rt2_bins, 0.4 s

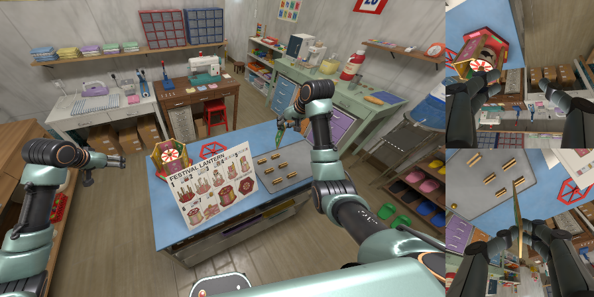R 637 -365 366, 42 -1 -91, 20 98 8, 0, tips 0 -8 144, 12 7 146, -12 6 146. L 563 370 315, 50 0 -87, 0 100 0, 56, tips 0 37 145, 12 -36 146, -12 -36 146. Base. Camera 134 -11 803, 68 -10 -73, -15 -99 0

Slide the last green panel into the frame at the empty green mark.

0 128 128 128 128 128 128 255 128 128 128 128 128 128 128 128 128 128 128 128 128 128 128 142 128 128 128 128 128 128 128 128 128 125 95 173
